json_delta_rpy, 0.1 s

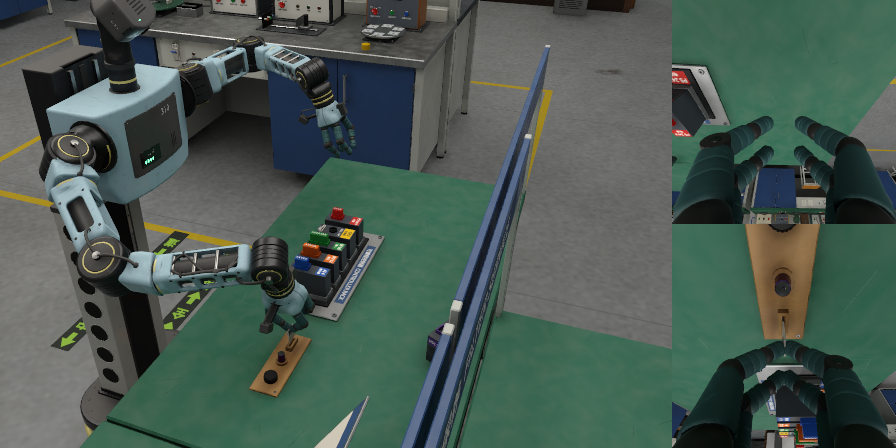R 566 -231 65, 0 38 -92, -100 -1 0, 0, tips 18 -5 129, 19 6 130, -19 5 130, -19 -4 130. L 454 361 162, 41 2 -91, -5 100 0, 21, tips 19 19 131, 19 -19 131, -19 -19 131, -19 19 131. Base. Camera 1017 -1133 939, -31 78 -54, 93 36 -1

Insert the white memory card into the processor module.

{"right": {"position": {"x": -1.3, "y": 6.6, "z": 13.9}, "rotation": {"roll": 0.0, "pitch": 0.3, "yaw": 0.0}}, "left": {"position": {"x": 0.0, "y": -0.3, "z": 0.1}}}
